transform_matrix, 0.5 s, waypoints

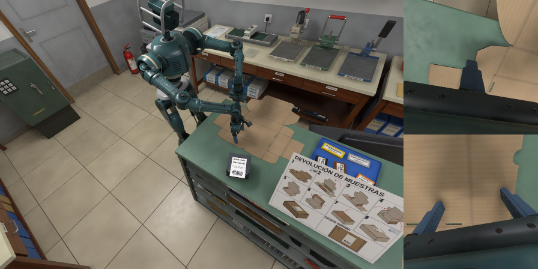R 643 -115 866, 17 3 -98, 18 -98 0, 105. L 513 80 905, 1 7 -100, 100 2 1, 0. Base. Camera 981 -793 1786, -45 46 -76, 78 61 -10
right matrix: 0.968 0.183 0.172 0.643 0.180 -0.983 0.031 -0.115 0.175 0.001 -0.985 0.866; gripper: 0.105
left matrix: -0.019 1.000 0.009 0.513 0.998 0.019 0.066 0.080 0.065 0.010 -0.998 0.905; gripper: 0.000
base: 0.000 0.000 0.000

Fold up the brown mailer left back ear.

right matrix: 0.968 0.189 0.167 0.642 0.188 -0.982 0.022 -0.115 0.168 0.010 -0.986 0.858
left matrix: -0.032 0.997 0.073 0.490 0.998 0.028 0.061 0.080 0.059 0.075 -0.995 0.866
